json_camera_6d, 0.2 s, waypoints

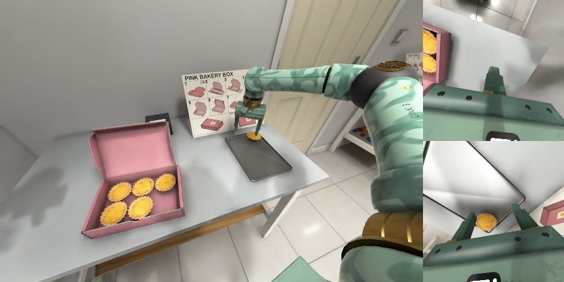R 152 -47 616, 0 76 65, -95 -21 24, 79. L -470 187 291, 1 76 64, -92 25 -29, 0. Base. Head -28 40. Camera 453, 0 -77 -64
{"right": {"position": [0.152, -0.047, 0.616], "rotation": [-0.320, 0.611, -0.724, -0.947, -0.209, 0.243], "gripper": 0.079}, "left": {"position": [-0.470, 0.187, 0.291], "rotation": [0.387, 0.593, -0.706, -0.922, 0.254, -0.293], "gripper": 0.000}, "base": [0.000, 0.000, 0.000], "head": [-0.487, 0.699]}

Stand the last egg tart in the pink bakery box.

{"right": {"position": [0.195, -0.059, 0.653], "rotation": [-0.470, 0.571, -0.673, -0.883, -0.307, 0.355], "gripper": 0.079}, "left": {"position": [-0.471, 0.187, 0.291], "rotation": [0.387, 0.592, -0.706, -0.922, 0.253, -0.293], "gripper": 0.000}, "base": [0.000, 0.000, 0.000], "head": [-0.486, 0.699]}
